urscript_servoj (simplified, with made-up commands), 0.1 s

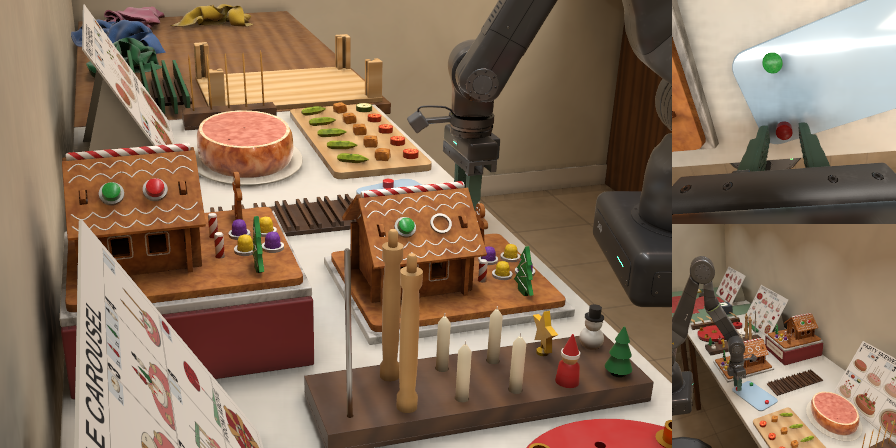R joints 0 35 117 0 28 -16, 393 -62 30, 0 0 -100, 27 -96 0, 34. Torso joints 435. Base. Camera 562 1266 580, 3 -91 -40, -100 -3 0
servoj([-0.0069, 0.6122, 2.0386, 0.0049, 0.4892, -0.2760])
rq_move(177)
set_torso([0.435])
set_base([0.000, 0.000, 0.0000])

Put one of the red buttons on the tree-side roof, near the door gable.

servoj([-0.0065, 0.6265, 2.0406, 0.0051, 0.4722, -0.2766])
set_base([0.000, 0.000, -0.0001])
